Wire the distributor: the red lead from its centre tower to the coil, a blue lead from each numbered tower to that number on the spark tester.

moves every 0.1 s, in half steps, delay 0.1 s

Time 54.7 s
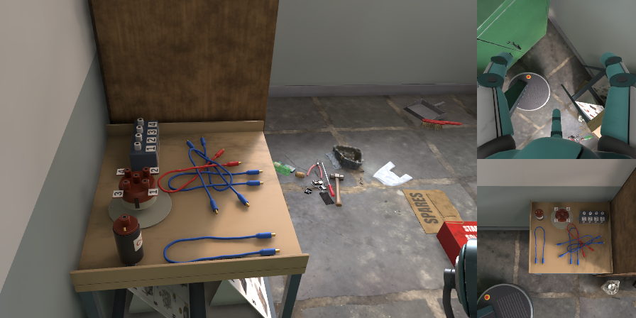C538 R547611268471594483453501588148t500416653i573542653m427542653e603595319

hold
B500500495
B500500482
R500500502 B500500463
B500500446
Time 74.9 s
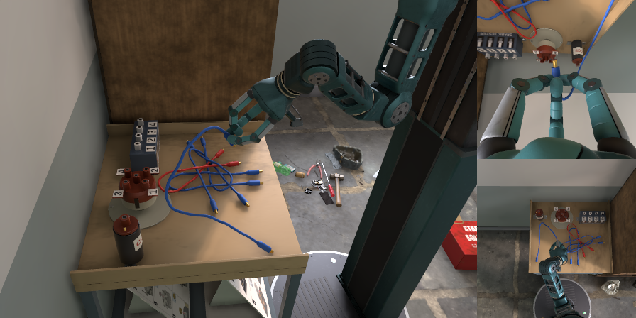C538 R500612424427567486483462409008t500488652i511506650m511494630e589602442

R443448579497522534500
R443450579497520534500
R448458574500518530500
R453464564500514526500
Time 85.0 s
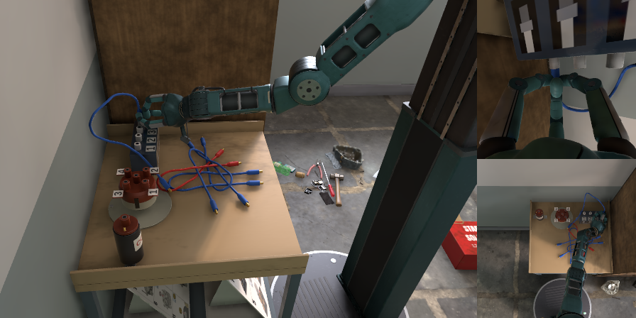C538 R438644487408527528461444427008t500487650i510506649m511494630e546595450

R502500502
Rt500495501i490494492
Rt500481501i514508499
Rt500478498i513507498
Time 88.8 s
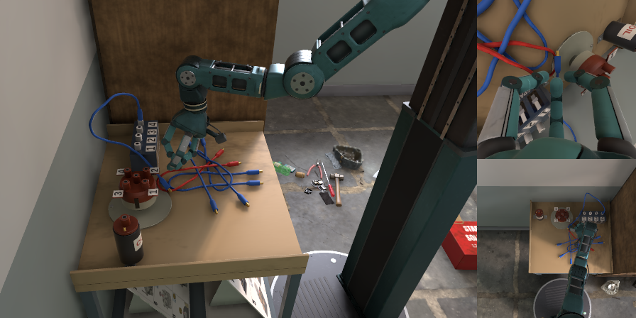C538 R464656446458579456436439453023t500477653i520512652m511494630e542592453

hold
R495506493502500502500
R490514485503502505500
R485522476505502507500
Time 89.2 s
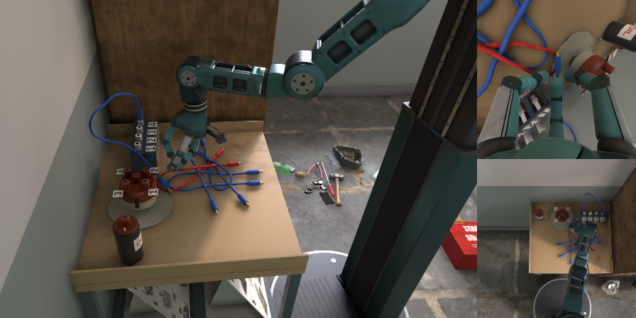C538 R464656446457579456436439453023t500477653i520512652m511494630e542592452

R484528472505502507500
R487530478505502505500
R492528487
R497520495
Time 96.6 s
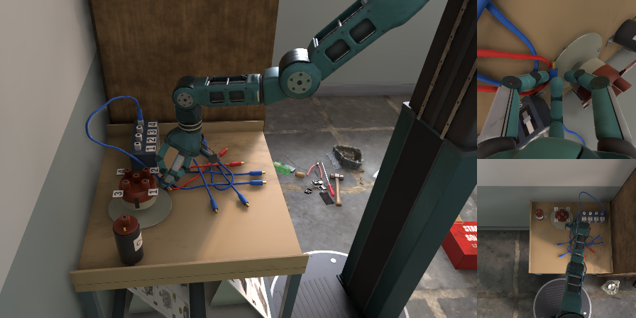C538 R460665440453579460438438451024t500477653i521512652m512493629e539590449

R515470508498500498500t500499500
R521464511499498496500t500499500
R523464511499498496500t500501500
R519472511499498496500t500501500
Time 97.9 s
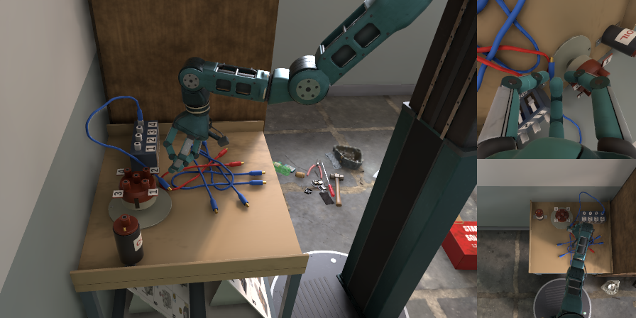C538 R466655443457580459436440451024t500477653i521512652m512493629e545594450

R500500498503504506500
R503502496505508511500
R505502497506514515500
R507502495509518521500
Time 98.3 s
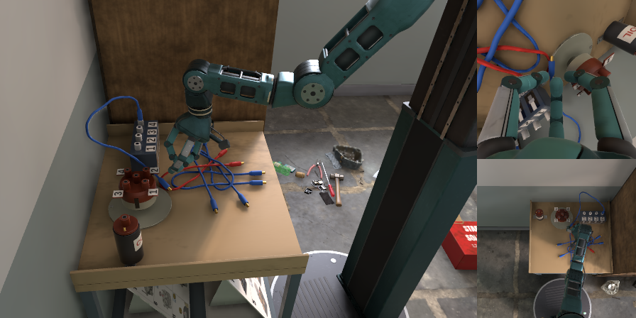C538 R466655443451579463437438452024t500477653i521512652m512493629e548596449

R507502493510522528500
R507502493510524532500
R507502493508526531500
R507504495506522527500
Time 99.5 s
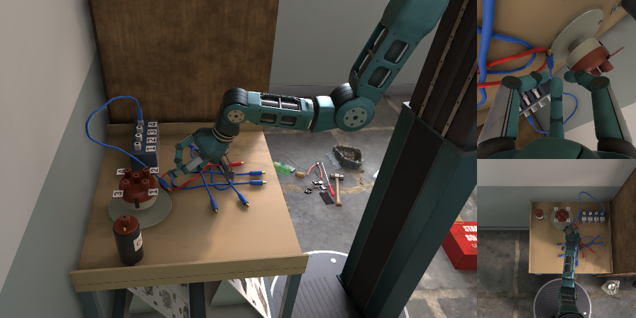C538 R467656441419558488450422461024t500477653i521512652m512493629e571606443

R497500504499496494500
R495500505498490488500
R495500505496486481500
R491500509493482475500
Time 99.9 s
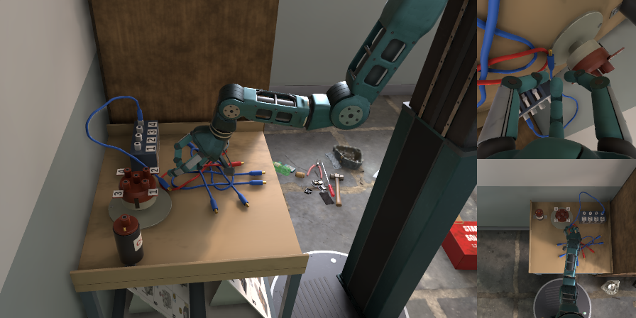C538 R467656442424563483447425460024t500477653i521512652m512493629e568606444

R488502511492478473500
R488502513488474470500
R490502513486474470500
R490498513487478474500
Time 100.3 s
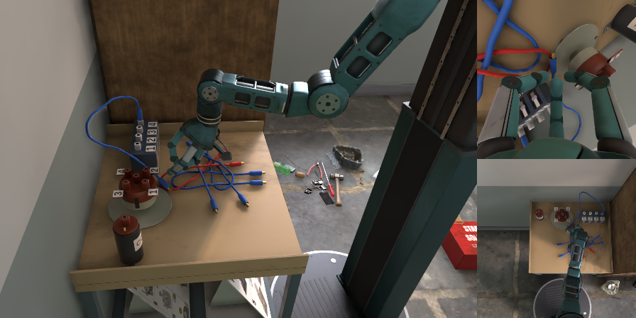C538 R465657444441574468440433456024t500477653i521512652m512493629e556601447

R493500509491482481500
R495500505492486487500
R499500504495492493500
hold
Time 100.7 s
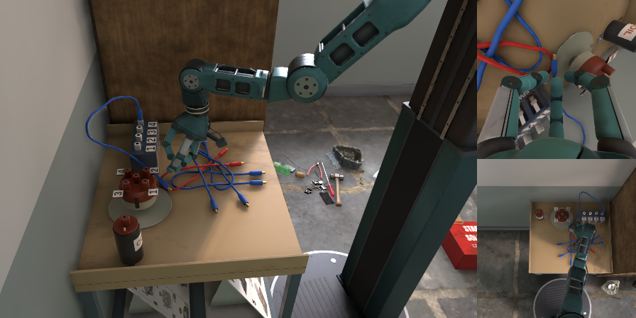C538 R464657445456578456437438453024t500477653i521512652m512493629e544594452

hold
R500500498500500498500
hold
R498500500500500500500
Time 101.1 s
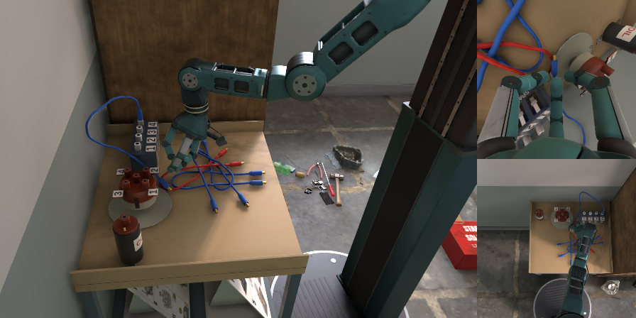C538 R465657445457578455437438453024t500477653i521512652m512493629e543593452

R498502500
R494506497
R489512492500502500500
R482522487500504500500
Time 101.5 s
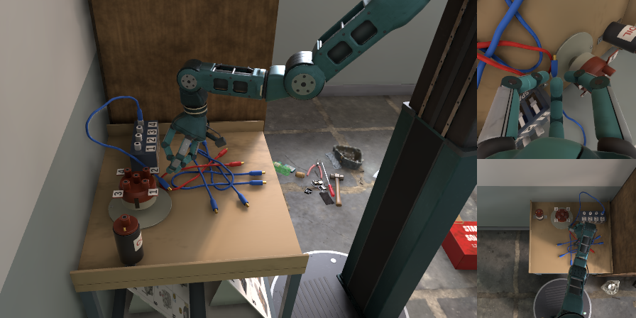C538 R464658445456578455437438453024t500477653i521512652m512493629e543592452

R478530485502504502500
R482532487
R489526492
R496518497
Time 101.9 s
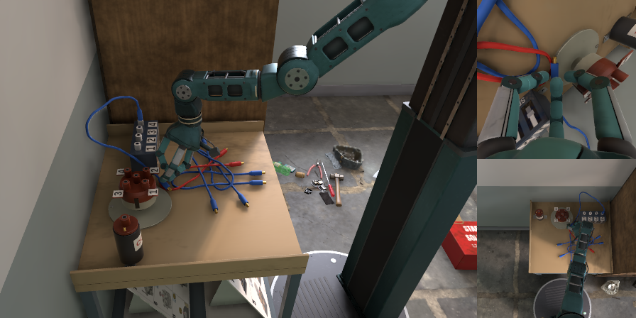C538 R460663442455578457437438454024t500477653i521512652m512493629e538589451

R498512498
hold
hold
hold
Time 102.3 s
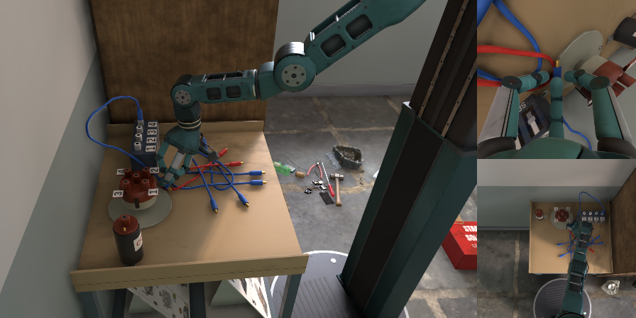C538 R459666442455578457437438454024t500477653i521512652m512493629e536587451

hold
R498502500
hold
R498502498
hold
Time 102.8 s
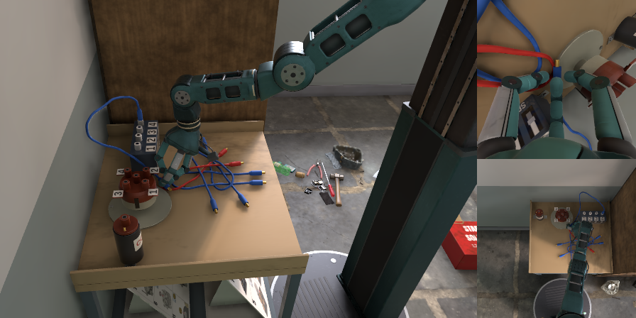C538 R459666442455578457437438454024t500477653i521512652m512493629e535586451

hold
hold
Rt500511500i481489495
Ri476486487
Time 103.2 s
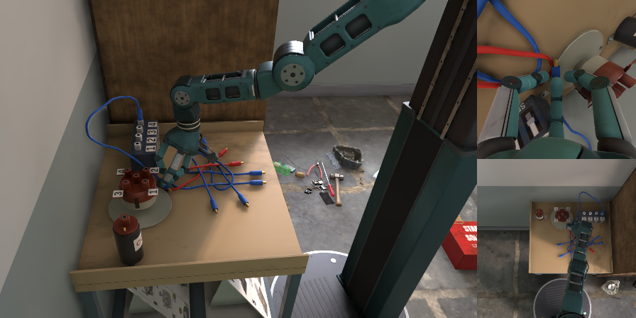C538 R459666441455578457437438454024t500477653i520512652m512493629e535586451

Ri476486486
Rt500508499i476486480
Rt500516494i477486479
Rt500524489i477487478
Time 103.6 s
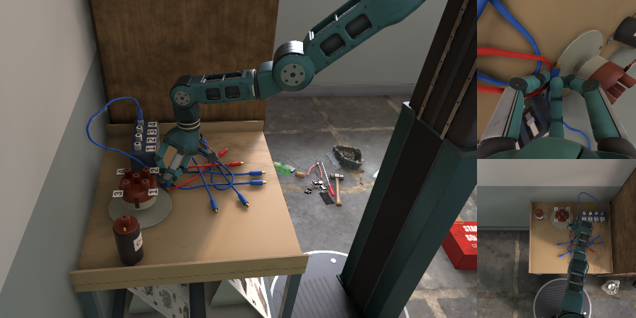C538 R459666441455578457437438454010t500478657i504502646m512493629e535586451

Rt500535481i478487477
Rt500539477i479488477
Rt500543475i479488477m498501503
hold
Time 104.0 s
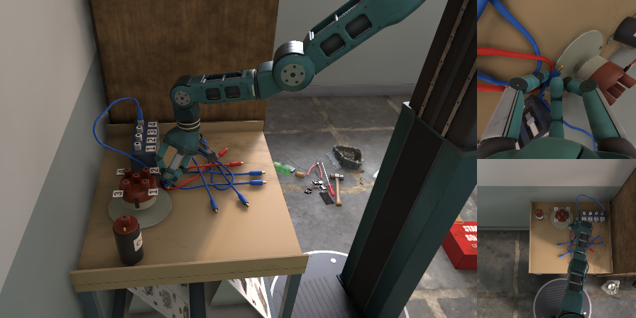C538 R459666441455578457437438454010t500478657i499499640m514492626e535586451

hold
Rt500497499i495497498
Rt500495500
Rt500497500
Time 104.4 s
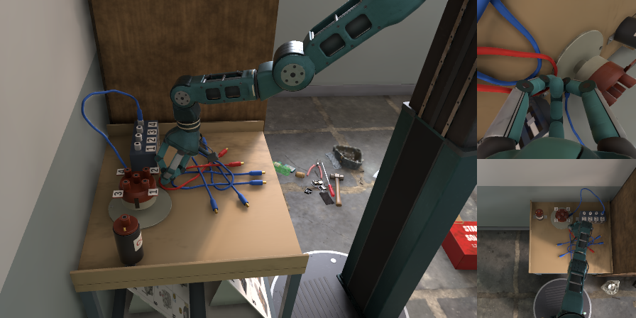C538 R459666441455578457437438454003t500490653i497499640m515492624e535586451

Rt500501499i495497497
Rt500501498i497498500m498501503
Rt500492498i521512511m497502505
Rt500492498i523513511
Rt500495497
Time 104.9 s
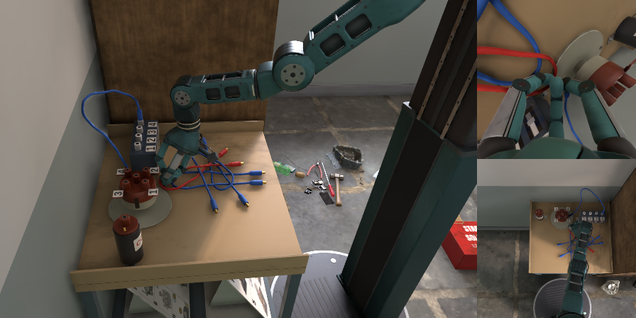C538 R459666441455578457437438454004t500486652i500500644m514492627e535586451

Rt500500498
hold
hold
Rt500498501
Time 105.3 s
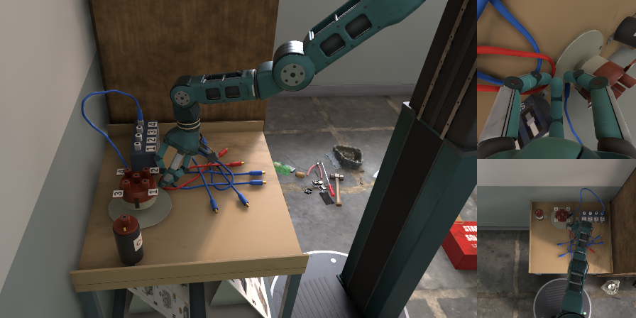C538 R459666441455578457437438454020t500482649i520512653m512493630e535586451

Rt500496503
Rt500495503
hold
hold
R502496502
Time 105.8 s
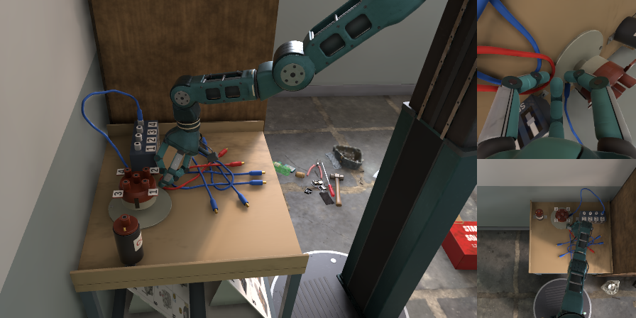C538 R459666441455578457437438454023t500477652i520512653m512493630e535586451

R507488505
R515476508
R521466511502500502500
R520452517509500507500
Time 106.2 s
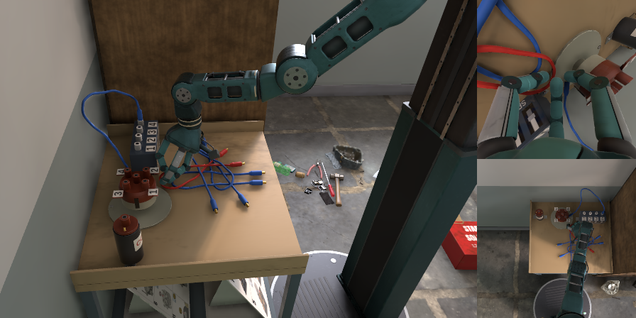C538 R460664442455578457437438454023t500477652i520512653m512493630e538589451

R513444522518500513500
R497438524527498522500
R479436521534496529500
R457440516538496533500
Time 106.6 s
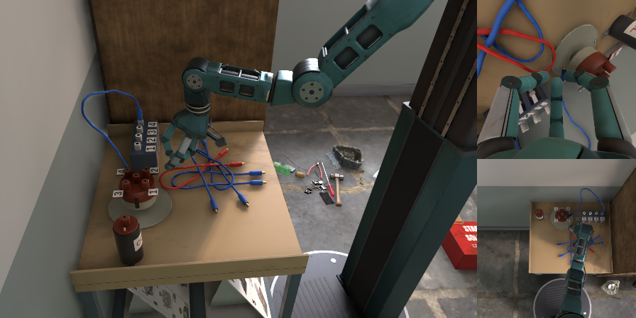C538 R463653447448578466442438446023t500477652i520512653m512493630e548596449

R436446513538494535500
R417456505534492535500
R407464499532492533500
R408474494528492528500
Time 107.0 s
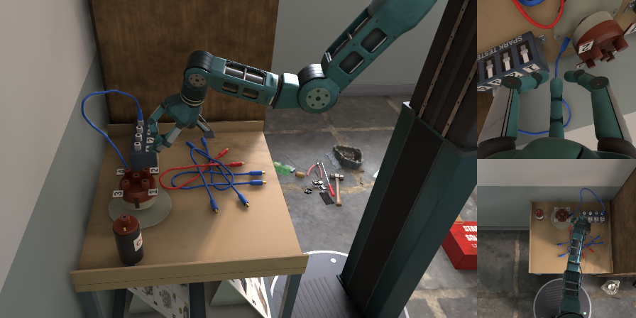C538 R450641450431571482459443429023t500477652i520512653m512493630e548597445

R418482493523492523500
R441488492514494518500
R464494495509498511500
R484498498
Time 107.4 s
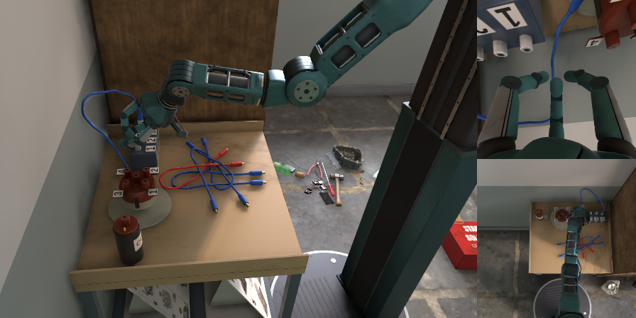C538 R434637449421560489473450418023t500477652i520512653m512493630e540591443

R494498499502500502500
hold
hold
R498504500
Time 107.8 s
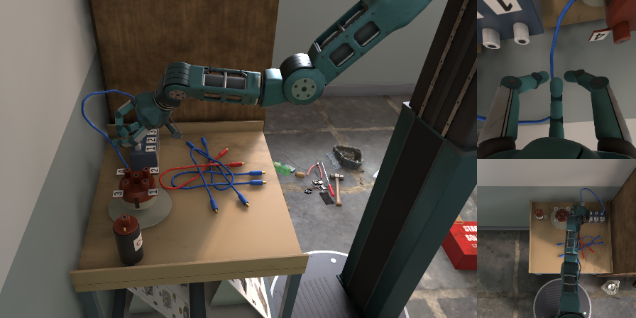C538 R431636449420558490474450417023t500477652i520512653m512493630e539590442

R496508501
R489514505
R483520506
R479524505
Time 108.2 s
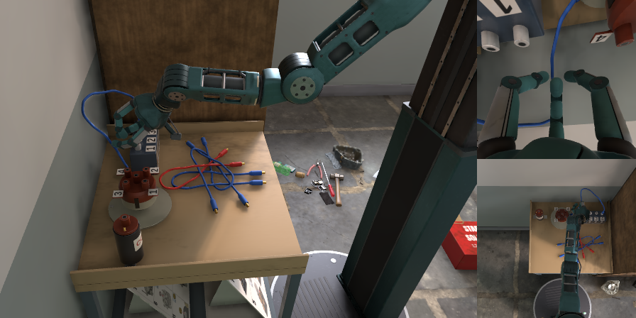C538 R430638449420559490474450417023t500477652i520512653m512493630e538589442

R479522503
R485518504
R492510503
R498504502
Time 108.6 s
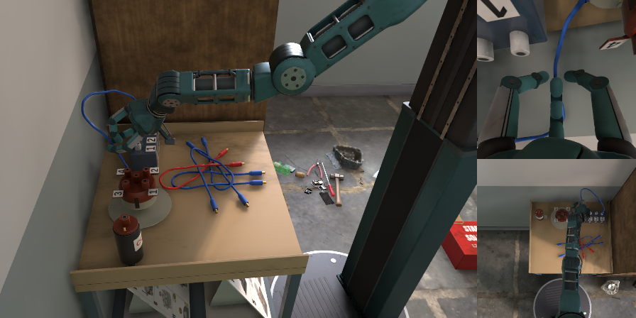C538 R426642450420558490474450417023t500477652i520512653m512493630e532584442

hold
R500500500
hold
hold
Rt500510500i492495500
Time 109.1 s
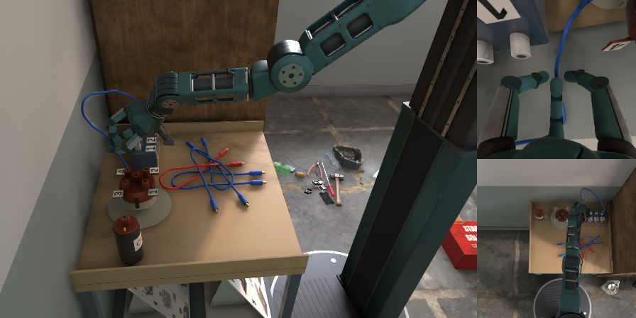C538 R426643450420559490474450417023t500477652i520512653m512493630e532583443

Rt500517499i485491498
Ri486492498
hold
hold
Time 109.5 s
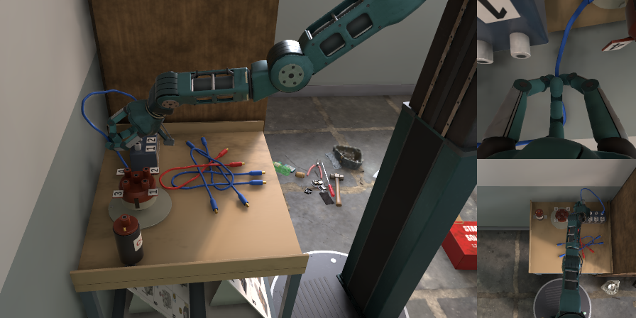C538 R426643450420559490474450417007t500490653i510506653m512493630e532583443

hold
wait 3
R502494500
R506488501
R510476499
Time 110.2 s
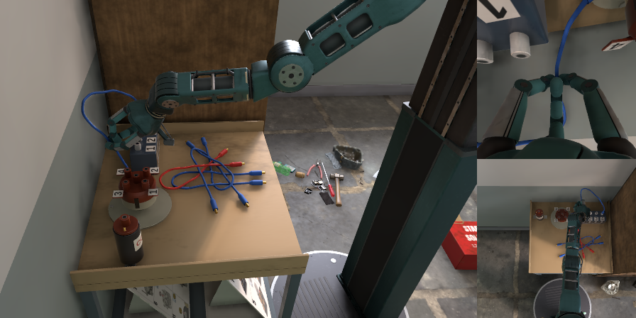C538 R426643450420559490474450417007t500490653i510506653m512493630e532583443

R518466498500500498500
R527452498501500496500
R537446495501500494500
R545444494501498494500
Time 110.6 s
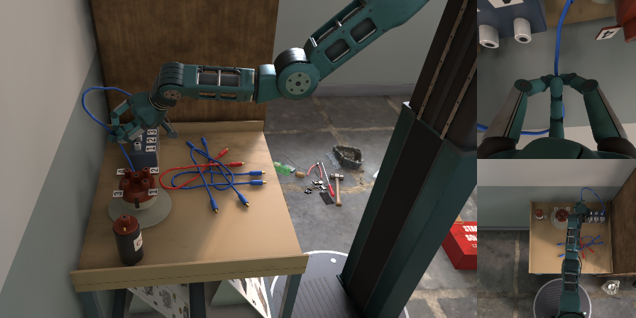C538 R430636450420560490473451417007t500490653i510506653m512493630e537588443

R551448495501498492500
R559456500501498490500
R562464506502496488500
R560478520501494490500
